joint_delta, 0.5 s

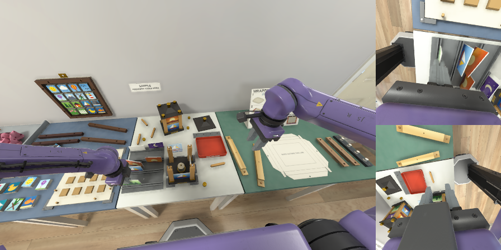R joints 154 76 44 130 72 116 -80, 369 -289 302, 0 0 -100, -100 -1 0, 34. L joints 141 43 14 133 -70 -49 -19, 361 251 97, 0 0 -100, 100 -7 0, 2. Torso joints 786. Base. Camera 128 -8 700, 67 -8 -74, -11 -99 0

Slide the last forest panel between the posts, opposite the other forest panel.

R500501499501499500500500 L458422776423730315143498 B500500500
